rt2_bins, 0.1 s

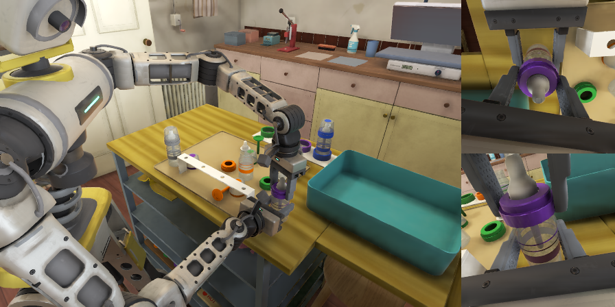R 509 102 54, 72 67 -19, 68 -73 0, 50. L 505 99 107, 0 0 -100, -47 88 0, 54. Base. Camera 337 -503 603, 4 85 -53, 100 -6 -2

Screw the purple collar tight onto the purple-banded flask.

0 128 128 128 128 128 128 162 128 128 128 128 128 110 151 128 128 128
